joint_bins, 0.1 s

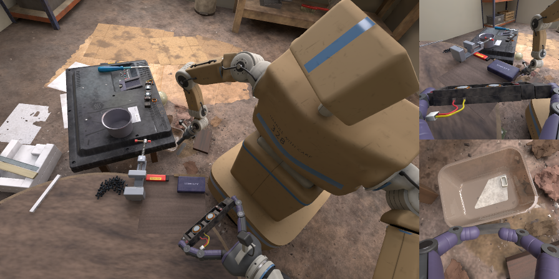R joints 50 57 -123 85 14 -49 -97, 202 -517 83, 23 -36 -90, -95 -30 -12, 24, tips 0 -21 130, 0 20 130. L joints 86 26 -40 98 -70 10 152, 492 -4 586, 1 -91 -41, -100 -1 0, 126, tips 0 88 137, 0 -85 138. Torso joints 13. Camera 624 52 1121, -45 -37 -82, -76 64 13

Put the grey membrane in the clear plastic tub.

126 119 126 121 125 120 123 49 128 128 128 128 128 128 128 128 128 128 128 128 128 255 128 128 128 128 128 128 128
